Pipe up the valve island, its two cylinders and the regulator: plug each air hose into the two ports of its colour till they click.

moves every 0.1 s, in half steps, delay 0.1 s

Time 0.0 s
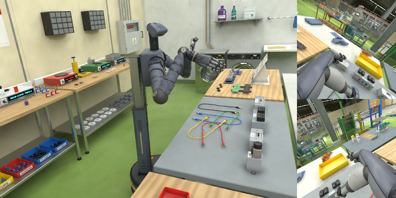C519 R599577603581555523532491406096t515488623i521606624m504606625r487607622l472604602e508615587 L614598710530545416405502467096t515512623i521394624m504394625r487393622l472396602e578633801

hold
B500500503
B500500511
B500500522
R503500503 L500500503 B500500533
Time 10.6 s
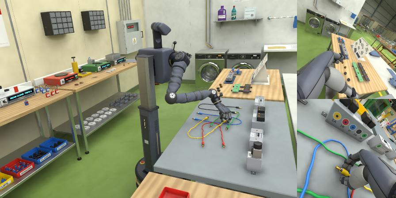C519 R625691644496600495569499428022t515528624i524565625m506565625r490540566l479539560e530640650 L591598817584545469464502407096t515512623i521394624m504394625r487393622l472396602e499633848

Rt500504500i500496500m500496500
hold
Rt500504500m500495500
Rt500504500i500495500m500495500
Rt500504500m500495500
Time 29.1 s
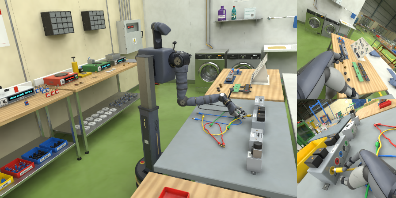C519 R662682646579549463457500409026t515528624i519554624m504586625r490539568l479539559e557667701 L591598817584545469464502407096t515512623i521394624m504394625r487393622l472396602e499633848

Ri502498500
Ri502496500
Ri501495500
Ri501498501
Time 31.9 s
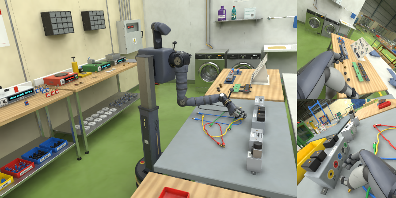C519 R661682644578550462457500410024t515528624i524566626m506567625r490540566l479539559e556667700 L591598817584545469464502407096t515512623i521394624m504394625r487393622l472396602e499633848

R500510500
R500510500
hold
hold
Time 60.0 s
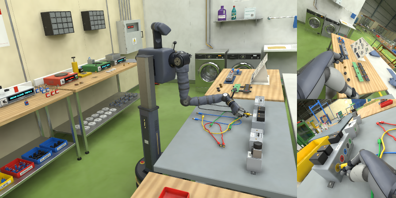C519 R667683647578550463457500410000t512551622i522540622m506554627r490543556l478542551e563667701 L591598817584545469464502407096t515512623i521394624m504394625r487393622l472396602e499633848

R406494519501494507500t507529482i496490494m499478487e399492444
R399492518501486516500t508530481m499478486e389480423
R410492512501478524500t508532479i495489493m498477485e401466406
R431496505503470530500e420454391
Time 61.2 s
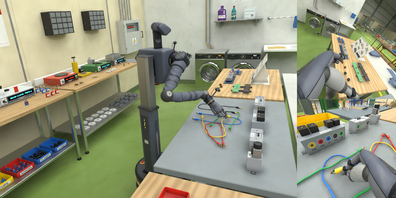C519 R628685652558581507513499401000t513551622i522541622m509555628r489544555l478542550e522635649 L591598817584545469464502407096t515512623i521394624m504394625r487393622l472396602e499634848

R493504504r500499501l501500501
hold
hold
hold
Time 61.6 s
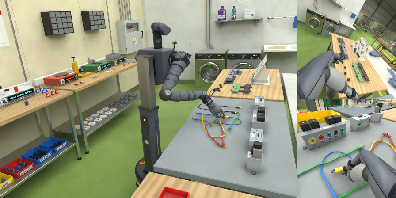C519 R626686654557582509516500401000t512550622i522543623m504554627r490543556l478542551e519632649 L591598817584545469464502407096t515512623i521394624m504394625r487393622l472396602e499633848

Rt503497500m500503499r500497504
Rt503484502m500508500r500499507
Rm500508499r500499508
Rt502479502m500508499r500500508
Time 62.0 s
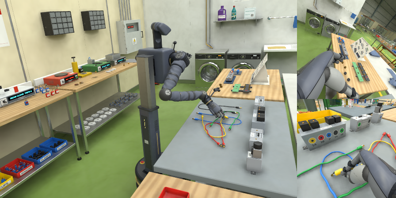C519 R626686654557582509516500401000t510545622i520539621m504559627r490541561l478542551e519632649 L591598817584545469464502407096t515512623i521394624m504394625r487393622l472396602e499633848

Rt502477502m500508498r500501508
Rm500509499r500501509
Rm500511500r499502509
Rm500512500r499501508
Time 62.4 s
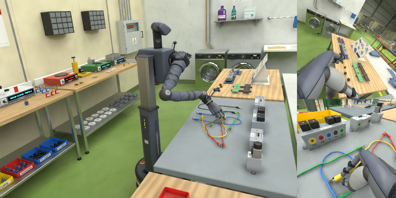C519 R626686654557582509516500401015t511523624i520538621m504570625r490542572l478542551e519632649 L591598817584545469464502407096t515512623i521394624m504394625r487393622l472396602e499633848

Rm500512500r500500506
Rm500511500r500499505
Rr500499505
Rr500499505
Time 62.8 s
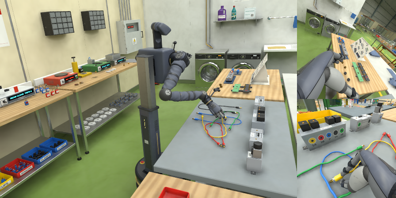C519 R626686654557582509516500401025t512521624i520538621m504584626r489542580l479542551e519632649 L591598817584545469464502407096t515512623i521394624m504394625r487393622l472396602e499633848

R503498497t503503501i503510504m502485500r501498487l500497506
R516490485500498500500i505533506r501498487
R532484473i503529504
R545482466494496503500i501523501
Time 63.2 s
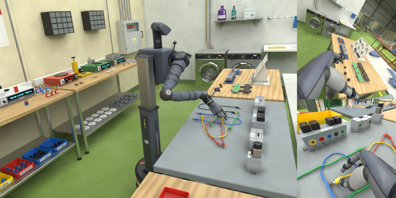C519 R628685651557582510516500401027t514523624i524557626m506572626r490539570l479540556e520632648 L591598817584545468464502407096t515512623i521394624m504394625r487393622l472396602e499633848

R551482464488490505500i499507499r500500498l500500502e539508483
R548484469481482509500r500500498e531516495
R539486480473474512500r500500498l500500502e525516501
R527486491470470515500e520514504
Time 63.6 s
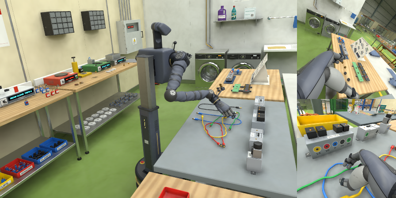C519 R638681644551585506526491404032t515523625i524570626m506570626r490539568l478539558e528633644 L591598817584545469464502407096t515512623i521394624m504394625r487393622l472396602e499634848

R516490499470470517500r500501499e511512506
R505494509471470519500e504512510
R498496518473468517500r500501499e495512513
R482498531475468518500e483504511
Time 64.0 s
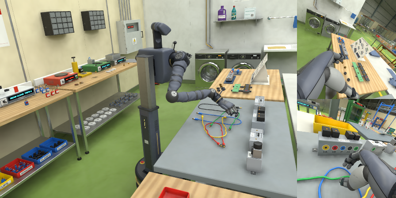C519 R640680645539592497550476417032t515523625i524570626m506570626r490540567l478539559e531636645 L591598817584545469464502407096t515512623i521394624m504394625r487393622l472396602e499633848

R467498541475470518500
R459498547480474516500
R454502548484476515500
R459504544488480514500e483476491
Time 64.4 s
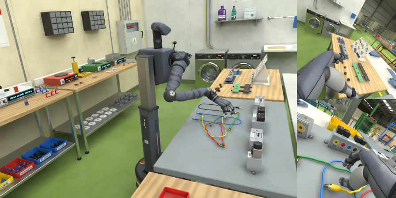C519 R633679653529595489569471434032t515523625i524570626m506570626r490540566l478539559e527634646 L591598817584545469464502407096t515512623i521394624m504394625r487393622l472396602e499633848

R468504536491484511500e490480490
R484502521493490507500
hold
hold
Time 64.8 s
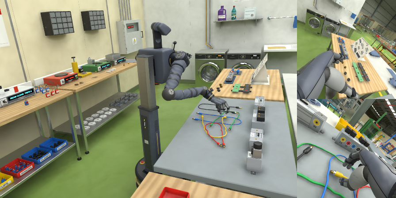C519 R627680659523596485577472443032t515523625i523570626m506570625r490540566l478539559e524631644 L591598817584545469464502407096t515512623i521394624m504394625r487393622l472396602e499634848

hold
R516502491501502504500t500503499i500498499m500498499e513514505
R532504481500502508500t501512497i500494499m500494498r500500498l501500499e529528508
R542506477500504508500t500503500i500499500m500498500r500500499l501500501
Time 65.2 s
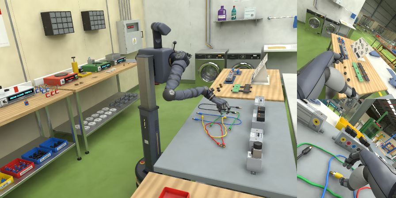C519 R629680658521597485577474442029t515525624i523569625m506569625r490540566l478539559e526632645 L591598817584545469464502407096t515512623i521394624m504394625r487393622l472396602e499633848

R543506476497504508500t501511498i499495499m500495499r500500498l500500499
R545506477497504511500t500497501i500500501m500499501r500500501l500500501
R540506482497506514500t500505499i500496500m500497500r500500499l500499500
R524508497495508521500t499494502i501501501m500501501r500500501l500500501
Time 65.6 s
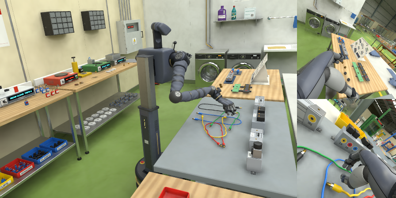C519 R638682653513598483578479440018t515532623i523565625m506565625r490540565l479539559e537636643 L591598817584545469464502407096t515512623i521394624m504394625r487393622l472396602e499633848

R507510510492510529500t500496501e571510494
R484510518491510528500e554508499
R468510522492510524500e528508504
R461510520494508522500
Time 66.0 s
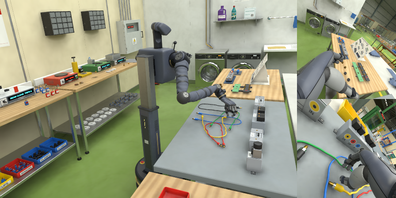C519 R637684655493597478576491436022t515528624i524566626m506566625r490540566l479539560e550639642 L591598817584545469464502407096t515512623i521394624m504394625r487393622l472396602e499633848

R461510517492508521500
R473516512494508520500
R487520507495506515500
R497518503498504510500
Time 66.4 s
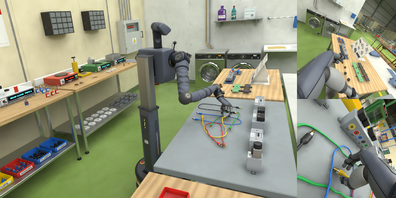C519 R630687658477594474573499432023t515528624i524566626m506566625r490540566l479539560e554641644 L591598817584545469464502407096t515512623i521394624m504394625r487393622l472396602e499633848

R500512500
R500506500
hold
hold
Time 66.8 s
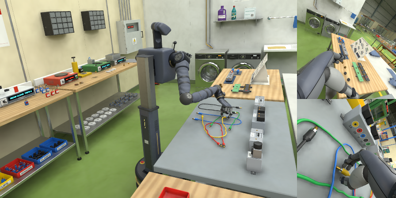C519 R630689658474593474572500431023t515528624i524566626m506566625r490540566l479539560e555642645 L591598817584545469464502407096t515512623i521394624m504394625r487393622l472396602e499633848

hold
Rt500505500i500495500m500496500
Ri500494500m500495500
Rt500505500i500494500m500495500
Rt500504500i500494500m500495500
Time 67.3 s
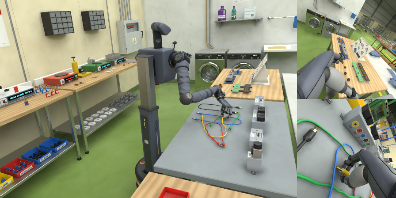C519 R630689658474593474572500431015t515532624i524561626m506562625r490540566l479539560e555642645 L591598817584545469464502407096t515512623i521394624m504394625r487393622l472396602e499633848

Rt500499500i500499500m500495500
Rt500502499i499497499m500499499
Rt501513496i498494497m500496497r500500499l500500499
Rt502524492i498489496m499492496r500500497l501500497
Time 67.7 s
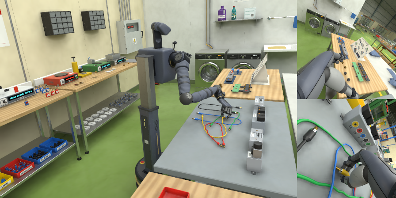C519 R630689658474593474572500431013t515531625i524559626m506559625r490540566l479539560e555642645 L591598817584545469464502407096t515512623i521394624m504394625r487393622l472396602e499633848

Rt503530488i498486495m499488494
Rt503528489r500500497
R500496500i497485494m499487494r500500497l500500498
R501478499l500500498
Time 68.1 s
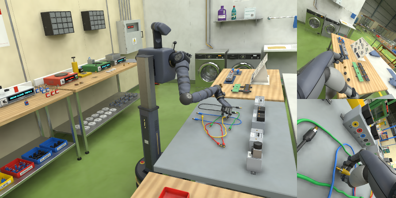C519 R630689658474593474572500431009t515534624i524558626m506559625r490540563l479539557e555642645 L591598817584545469464502407096t515512623i521394624m504394625r487393622l472396602e499633848

R506452495499500499500r500500497l500500498
R519426488497508494500t504527488r500500497l501501498e524490488
R535412484498516486500e540494493
R543420485497528476500r500501497l500501498e545504507
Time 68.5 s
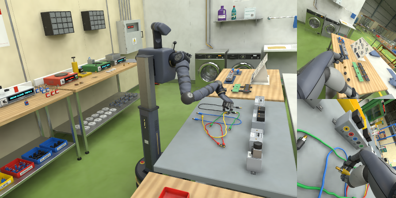C519 R633677656477594474569497428009t515534624i524558625m505559625r490540559l479540554e558641644 L591598817584545469464502407096t515512623i521394624m504394625r487393622l472396602e499633848

R542436486495540469500e540524528
R530454488497544465500e518572584
R516472493500544465500r499501499l500501499e504592616
R506484497501546466500e506572606
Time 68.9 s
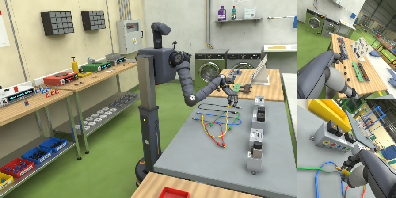C519 R641665654492597477543483412009t515534624i524558625m505559625r490541557l479541552e565648652 L591598817584545469464502407096t515512623i521394624m504394625r487393622l472396602e499633848

R506490497501546466500e510546584
R512500495504544466500r500502499l500500499e514540591
R519506494508544465500e520540612
R521512494510544466500e530532620
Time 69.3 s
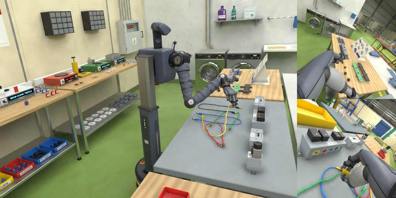C519 R644664653510597480506479402009t515534624i524558625m505559625r490543556l478542551e567660673 L591598817584545469464502407096t515512623i521394624m504394625r487393622l472396602e499633848

R526520495511544468500e532516596
R527530494514544468500e532506566
R527538491515542469500e527500549
R522542491514532476500e517500536
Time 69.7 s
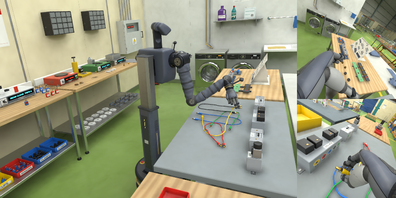C519 R650669652527595483470492405009t515534624i524558625m505559625r490543556l478542551e574664694 L591598817584545469464502407096t515512623i521394624m504394625r487393622l472396602e499633848

R516538493508522485500e508500523
R509524497503510492500
hold
hold
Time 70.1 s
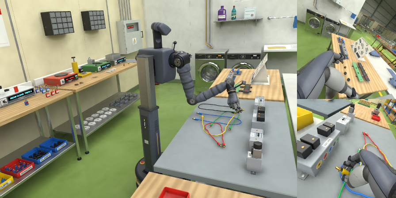C519 R653675650535592484457500410009t515534624i524558625m505559625r490543556l478542551e576664699 L591598817584545469464502407096t515512623i521394624m504394625r487393622l472396602e499633848

hold
hold
hold
R512510495505502509500
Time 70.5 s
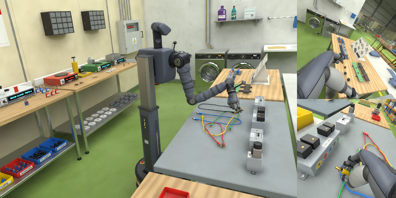C519 R653675650535592484457500410009t515534624i524558625m505559625r490543556l478542551e576665699 L591598817584545469464502407096t515512623i521394624m504394625r487393622l472396602e499633848

R522518488509502516500
R527520485511502523500e559482499
R529516487512504524500e570476511
R529512487513504526500e574470515
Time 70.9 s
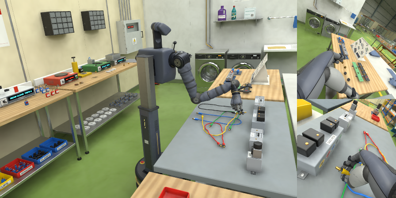C519 R657679648522597489455500410009t515534624i524558625m505559625r490543556l478542551e584662699 L591598817584545469464502407096t515512623i521394624m504394625r487393622l472396602e499634848

R526508487512504524500e572466510
R526504487511502520500e561466504
R524502488507502516500e551470499
R514502492503502509500
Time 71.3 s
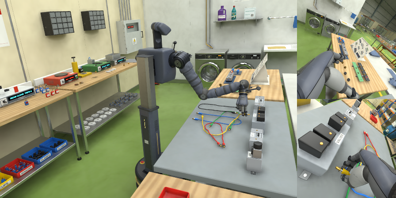C519 R663681646505600498453501412009t515534624i524558625m505559625r490543556l478542551e599655701 L591598817584545469464502407096t515512623i521394624m504394625r487393622l472396602e499633848

hold
R500498500
hold
hold
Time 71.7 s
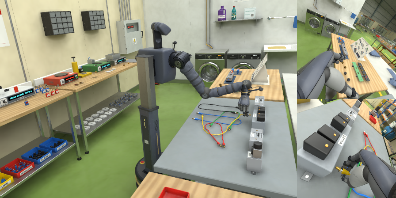C519 R664681645503600498453500412009t515534624i524558625m505559625r490543556l478542551e603653700 L591598817584545469464502407096t515512623i521394624m504394625r487393622l472396602e499633848

Rt503527489i497485494
hold
R501500499
R509500495501498499500e511494506
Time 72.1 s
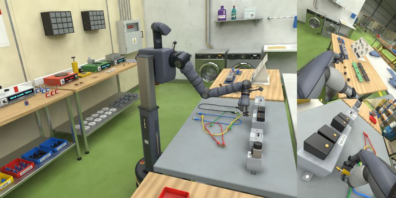C519 R664681645503600498453500412009t514534624i523558625m505559625r490543556l478542551e603653700 L591598817584545469464502407096t515512623i521394624m504394625r487393622l472396602e499633848

R514500492e517488509
R517500492500500500500e520486506
R519500494e520486504
R517498495
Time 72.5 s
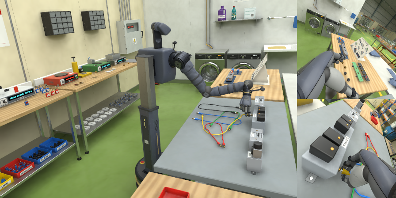C519 R667681644503600499453500412009t514534624i523558625m505559625r490543556l478542551e606651701 L591598817584545469464502407096t515512623i521394624m504394625r487393622l472396602e499633848

R519498496
R523498495
R523498495
hold
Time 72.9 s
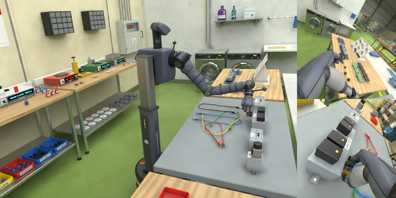C519 R670681643503600499453500412009t512535624i523558626m505559625r490543556l478542551e609649701 L590598817584544468464502407096t515512623i521394624m504394625r487393622l472396602e499633848

R513500499
Rt509526489
hold
R509500497t504513496i499492497m501493497
R501500499500498500500t499500500i500499500m500499500
